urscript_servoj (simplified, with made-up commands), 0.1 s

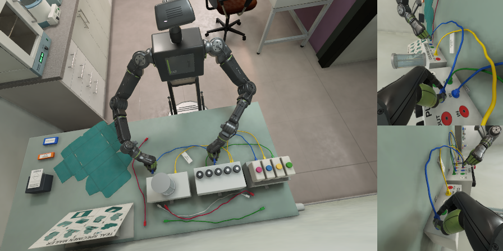R joints 39 44 -41 70 98 -45 -113, 615 -283 56, 69 0 -73, 0 100 0, 2, tips 17 35 124, 16 58 125, 7 45 63, -10 43 56, -22 42 51. L joints 48 34 -54 85 65 -41 -71, 620 113 108, 70 2 -71, -1 100 2, 0, tips 15 -37 124, 15 -60 126, 7 -45 63, -10 -43 56, -22 -42 50. Torso joints 461. Base. Camera 869 -3 1175, -42 -1 -91, 14 99 -7
right: servoj([0.6828, 0.7669, -0.7182, 1.2139, 1.7118, -0.7874, -1.9784])
right: rq_move(250)
right: set_thumb([0.017, 0.035, 0.124])
right: set_index([0.016, 0.058, 0.125])
right: set_middle([0.007, 0.045, 0.063])
right: set_ring([-0.010, 0.043, 0.056])
right: set_little([-0.022, 0.042, 0.051])
left: servoj([0.8441, 0.5928, -0.9451, 1.4803, 1.1400, -0.7171, -1.2455])
left: rq_move(254)
left: set_thumb([0.015, -0.037, 0.124])
left: set_index([0.015, -0.060, 0.126])
left: set_middle([0.007, -0.045, 0.063])
left: set_ring([-0.010, -0.043, 0.056])
left: set_little([-0.022, -0.042, 0.050])
set_torso([0.461])
set_base([0.000, 0.000, 0.0000])

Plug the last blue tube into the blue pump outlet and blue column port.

right: rq_move(255)
right: set_thumb([0.016, 0.046, 0.121])
right: set_index([0.017, 0.047, 0.121])
right: set_middle([0.006, 0.045, 0.063])
right: set_ring([-0.010, 0.043, 0.055])
left: rq_move(255)
left: set_thumb([0.017, -0.049, 0.120])
left: set_index([0.018, -0.046, 0.121])
left: set_ring([-0.011, -0.043, 0.056])
left: set_little([-0.021, -0.042, 0.051])
set_base([0.000, 0.000, -0.0001])
